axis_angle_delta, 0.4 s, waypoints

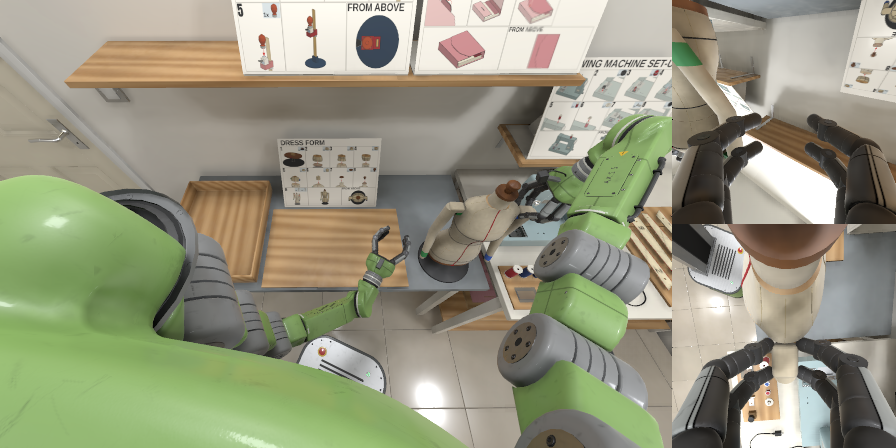R 653 -308 1117, -5 17 -98, 93 36 2, 23, tips 19 -18 146, 18 21 146, -18 21 146, -18 -19 146. L 526 -3 960, 97 -14 19, 14 99 0, 50, tips 19 33 147, 18 -33 147, -18 -33 147, -18 33 146. Base. Camera 93 27 1665, 48 21 -85, 40 -92 0

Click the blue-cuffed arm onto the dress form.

right position: -0.1 0.1 -0.9; rotation: 0.28 0.60 -0.75 1.0; gripper: 0.8; thumb: 0.0 2.6 -1.2; index: 0.0 -3.7 -1.9; middle: 0.0 -3.6 -1.8; ring: 0.0 3.4 -1.8
left position: 0.2 0.0 -0.1; rotation: -0.42 0.91 0.07 0.6; gripper: 5.0; thumb: 0.0 0.0 0.0; index: 0.0 -0.1 0.0; middle: 0.0 -0.1 0.0; ring: 0.0 0.0 0.0
base: 0.0 0.0 0.0
